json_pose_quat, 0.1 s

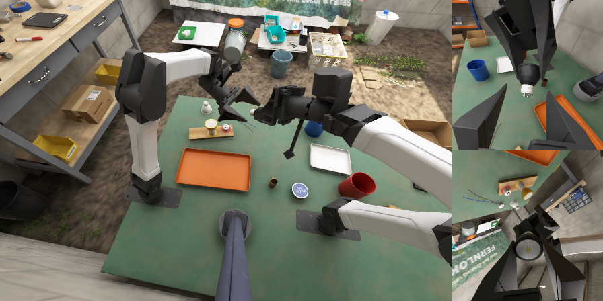R 301 -36 1011, 46 80 -38, -69 60 40, 48. L 323 1 1006, -39 -83 -41, -88 47 -12, 75. Camera -93 11 1430, 51 9 -85, 17 -99 0
{"right": {"position": [0.301, -0.036, 1.011], "rotation": [0.407, -0.244, 0.796, 0.377], "gripper": 0.048}, "left": {"position": [0.323, 0.001, 1.006], "rotation": [0.440, 0.403, -0.736, 0.320], "gripper": 0.075}}

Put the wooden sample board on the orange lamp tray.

{"right": {"rotation": [0.406, -0.243, 0.796, 0.377], "gripper": 0.043}, "left": {"position": [0.329, 0.020, 1.012], "rotation": [0.424, 0.384, -0.750, 0.333]}}
